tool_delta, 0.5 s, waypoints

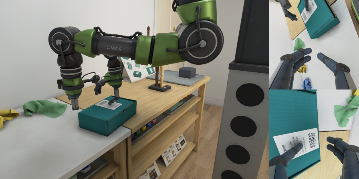R -150 327 842, -45 86 25, -75 -51 42, 63, tips 0 -39 145, 12 41 146, -12 41 146. L -220 247 611, -24 74 63, 27 67 -69, 14, tips 0 16 145, 12 -15 146, -12 -15 146. Base. Camera 436, 0 32 95, 100 1 0

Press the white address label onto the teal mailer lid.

R500531507499500500505t500495501i500500500m500500500 L498499502500500500501t500500500i500500500m500500500 B500500500
